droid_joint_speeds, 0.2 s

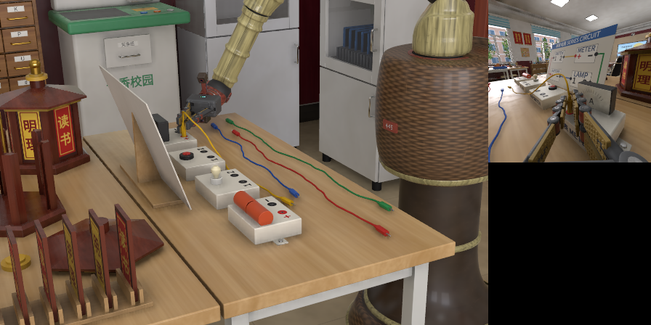R joints 42 67 29 57 90 85 27, 712 -237 847, 70 71 -7, 72 -70 1, 12. Torso joints 260. Camera 1400 1476 1407, -42 -84 -35, -89 46 -3

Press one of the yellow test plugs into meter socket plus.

[0.00, 0.06, -0.02, -0.05, 0.00, 0.00, 0.01, 1.00, -0.001]
